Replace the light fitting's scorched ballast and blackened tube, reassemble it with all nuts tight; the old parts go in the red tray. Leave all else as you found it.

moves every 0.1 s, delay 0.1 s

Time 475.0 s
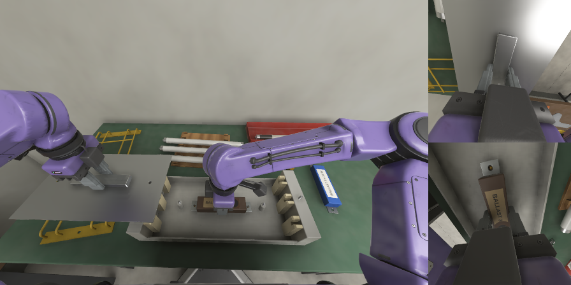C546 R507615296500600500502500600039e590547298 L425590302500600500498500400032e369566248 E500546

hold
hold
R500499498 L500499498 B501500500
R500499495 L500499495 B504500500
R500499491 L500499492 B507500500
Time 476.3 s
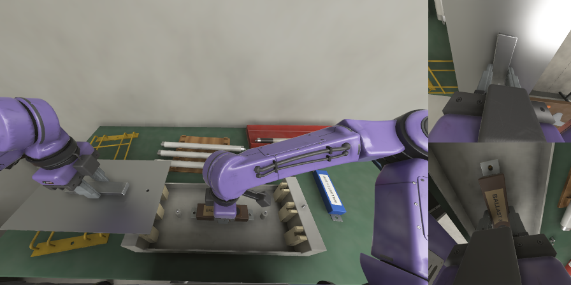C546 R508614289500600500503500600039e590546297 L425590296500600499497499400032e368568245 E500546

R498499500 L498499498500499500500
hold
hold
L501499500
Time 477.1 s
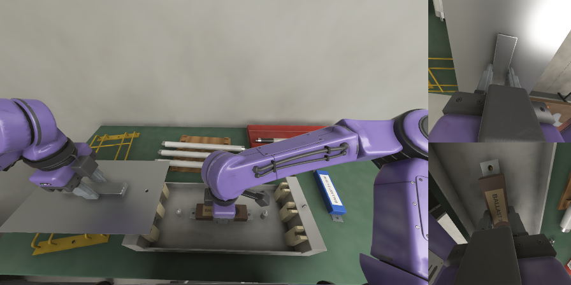C546 R507614289500600500502500600039e590546297 L425590296500600500498500400032e368569244 E500546

hold
R501497500
R501492501
R504485506
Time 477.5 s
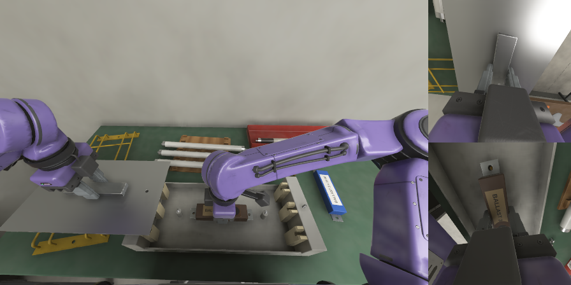C546 R507614290500600500502500600039e590546297 L425590296500600500498500400032e368569244 E500546

R512477517
R521474529
R530477541e530507487
R535484549
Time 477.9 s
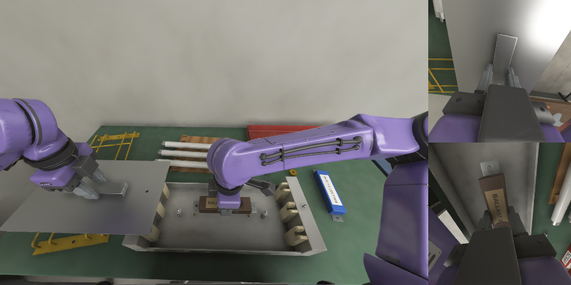C546 R511608295500600500502500600039e595544294 L425590296500600500498500400032e368569244 E500546

R538490554
R539493556
R539493555e519515492
R539494555
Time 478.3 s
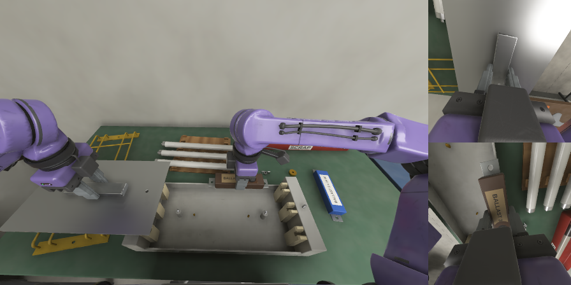C546 R523603312500600500502500600039e604548290 L425590296500600500498500400032e368569244 E500546

R539494555
R539495556
R539494556e503510502
R539494556
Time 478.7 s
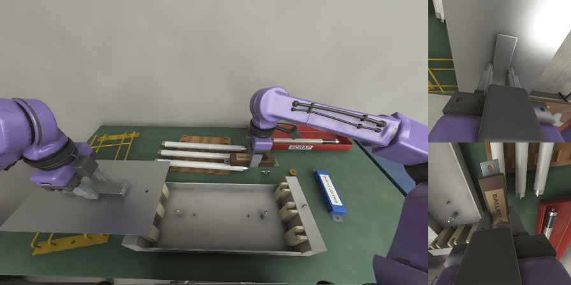C546 R536601332500600500502500600039e608552289 L425590296500600500498500400032e368569244 E500546

R539494556 L500499499
R539495555
R539495555e488507512
R539496555e484509515
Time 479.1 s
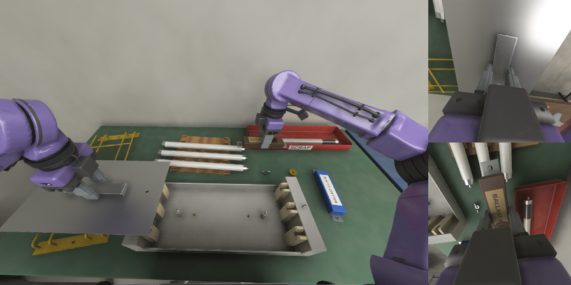C546 R550600351500600500502500600039e607555291 L425590296500600500498500400032e368569244 E500546

R539501555
R537509554
R534523549
R528534541
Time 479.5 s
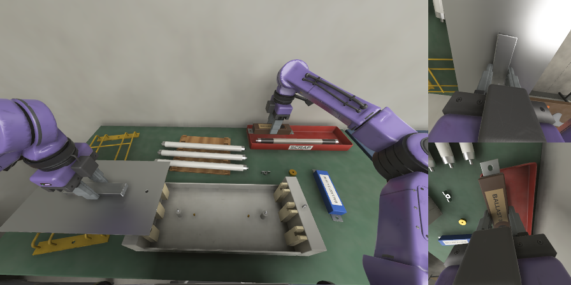C546 R565601372499600499502501600039e598560298 L425590296500600500498500400032e368569244 E500546

R518542526
R509542514e495522506
R503533505
R501521501
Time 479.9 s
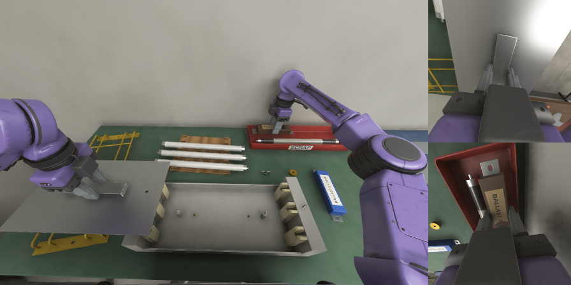C546 R571613381500600500502500600039e595565301 L425590296500600500498500400032e368569244 E500546

hold
R499504499500500500510
R499500499500500500507
hold
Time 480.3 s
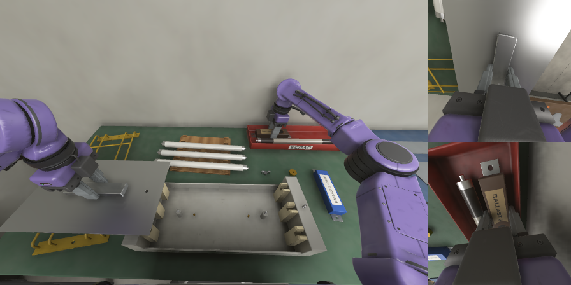C546 R571619382500600500502500600045e595568301 L425590296500600500498500400032e368569244 E500546

hold
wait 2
R500493500
R500484500
R501468499
